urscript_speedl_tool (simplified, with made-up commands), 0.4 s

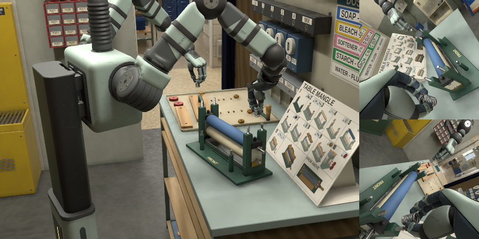R 235 496 1294, 9 99 4, -34 -1 94, 12, tips 13 26 104, 21 51 106, 5 50 105, -8 35 51. L 55 495 1632, 8 99 6, -71 1 70, 11, tips 13 -26 104, 20 -50 105, 6 -49 105, -8 -36 48. Base. Camera 1605, -1 38 93, 100 3 0

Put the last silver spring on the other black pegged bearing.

right: speedl(in_tool([0.012, 0.000, 0.043, -0.07, 0.03, -0.27]), a=5)
right: rq_move(255)
right: set_thumb([0.000, -0.003, 0.000])
right: set_index([0.000, -0.002, 0.000])
right: set_middle([-0.002, -0.002, 0.000])
right: set_ring([0.000, 0.000, -0.002])
left: speedl(in_tool([0.047, -0.156, 0.020, 0.08, 0.06, 0.59]), a=5)
left: rq_move(255)
left: set_thumb([0.000, 0.000, 0.000])
left: set_index([0.002, -0.002, 0.000])
left: set_middle([-0.002, -0.002, 0.002])
left: set_ring([0.000, -0.002, -0.004])
set_base([0.000, 0.000, 0.000])
